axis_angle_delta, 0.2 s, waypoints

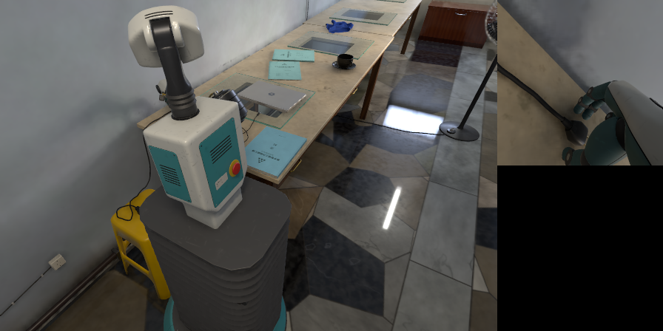R 654 -551 800, -3 -31 -95, 99 -11 0, 48, tips 15 15 124, 24 78 125, 6 78 125, -10 40 66, -21 39 59. Base. Camera -428 447 1579, 41 -64 -65, -85 -52 -2

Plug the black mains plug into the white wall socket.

position: 0.0 0.0 -0.1; rotation: 0.53 -0.14 0.84 0.8; thumb: 0.0 0.0 0.0; index: 0.0 0.0 0.0; middle: 0.0 0.0 0.0; ring: 0.0 0.0 0.1; little: 0.0 0.0 0.0
base: 0.0 0.0 0.0
